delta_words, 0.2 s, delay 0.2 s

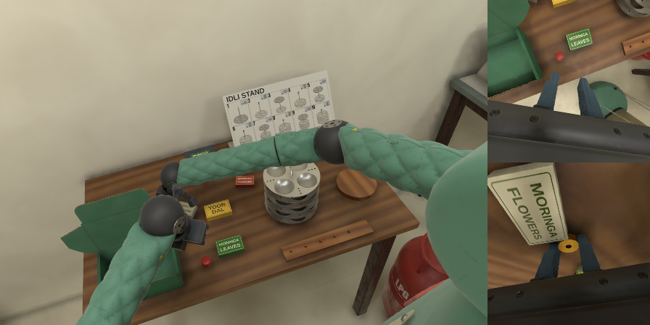R -359 975 756, -35 94 7, -21 0 -98, 29. L -192 748 490, 9 93 36, 97 0 -26, 30. Base. Camera 991, -6 71 71, 100 9 0

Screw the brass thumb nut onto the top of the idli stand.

R right 6 up 34 cw 2 close 29 L right 25 down 4 away 13 tipaway 1 ccw 4 tipright 7 close 13 B500500500
